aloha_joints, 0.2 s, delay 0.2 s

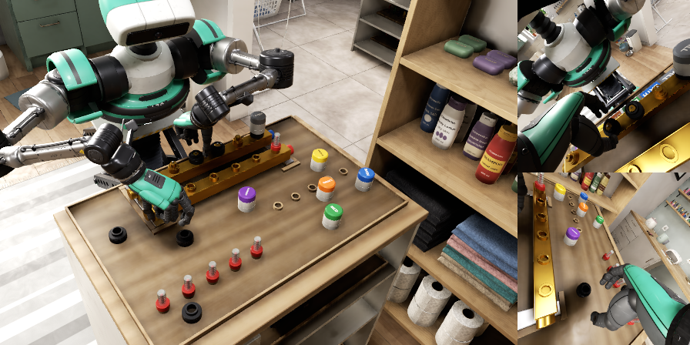R joints 103 58 -66 99 95 -75 -7, 579 -198 968, 0 -1 -100, 68 73 -1, 54, tips 15 12 124, 24 81 125, 7 81 126, -10 40 66, -21 39 59. L joints 118 13 -84 82 137 -112 -103, 406 -13 968, 0 0 -100, 100 -7 0, 45, tips 20 -18 124, 24 -78 125, 5 -78 125, -10 -41 57, -22 -40 52. Torso joints 132. Base. Camera 1216 -487 1707, -57 49 -66, 60 80 6
[2.052, 0.232, -1.464, 1.434, 2.384, -1.956, -1.799, 0.47, 0.020, -0.018, 0.124, 0.024, -0.078, 0.125, 0.005, -0.078, 0.125, -0.010, -0.041, 0.057, -0.022, -0.040, 0.052, 1.796, 1.018, -1.146, 1.720, 1.665, -1.312, -0.120, 0.56, 0.015, 0.012, 0.124, 0.024, 0.081, 0.125, 0.007, 0.081, 0.126, -0.010, 0.040, 0.066, -0.021, 0.039, 0.059, 0.132, 0.000, 0.000, 0.000]

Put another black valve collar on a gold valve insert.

[2.065, 0.402, -1.445, 1.492, 2.418, -1.862, -1.593, 0.50, 0.016, -0.015, 0.124, 0.024, -0.079, 0.125, 0.006, -0.078, 0.125, -0.010, -0.040, 0.063, -0.021, -0.039, 0.058, 1.732, 0.950, -1.179, 1.690, 1.726, -1.255, -0.320, 0.56, 0.015, 0.012, 0.124, 0.024, 0.082, 0.125, 0.006, 0.081, 0.126, -0.010, 0.040, 0.066, -0.021, 0.039, 0.059, 0.132, 0.000, 0.000, 0.000]
